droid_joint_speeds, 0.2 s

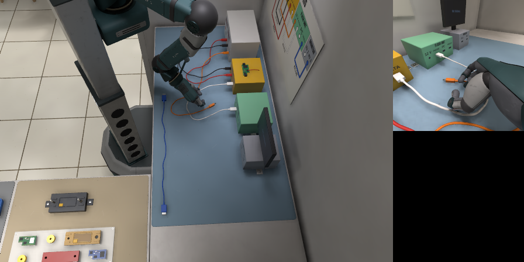R joints 63 87 129 -88 54, 245 -290 28, 62 -15 -77, -24 -97 0, 12, tips 18 28 107, 17 66 108, 6 43 74. Torso joints 847. Base. Camera -171 -873 1076, 26 39 -88, 85 -53 1

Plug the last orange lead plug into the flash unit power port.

[0.00, 0.01, 0.00, -0.03, 0.03, 0.88, 0.000, 0.000, 0.000, 0.000, 0.000, 0.000, 0.000, 0.000, 0.000, 0.000, 0.000, 0.000, 0.00]
